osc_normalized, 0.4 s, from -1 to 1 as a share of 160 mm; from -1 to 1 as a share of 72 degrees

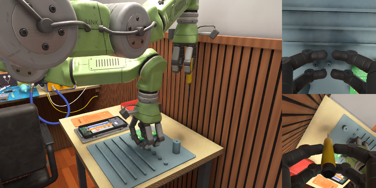R 625 -86 1061, -1 0 -100, -89 -46 0, 11, tips 18 -14 130, 18 13 130, -18 6 129, -18 -6 129. L 486 -61 849, -7 1 -100, 14 99 0, 6, tips 19 11 130, 18 -10 130, -18 -11 130, -18 11 130. Base. Camera 116 -478 1218, 61 72 -34, 76 -65 0

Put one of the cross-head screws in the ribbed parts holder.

[-0.002, 0.000, 0.001, 0.000, 0.000, 0.000, 1.00, 0.000, 0.000, 0.000, 0.000, 0.000, 0.000, 0.000, 0.000, 0.000, 0.000, 0.000, 0.000, -0.016, 0.456, 0.063, 0.000, 0.000, 0.000, 0.90, 0.000, 0.000, 0.000, 0.000, 0.006, 0.004, 0.000, 0.000, 0.000, 0.000, 0.000, 0.000, 0.000, 0.000, 0.000]
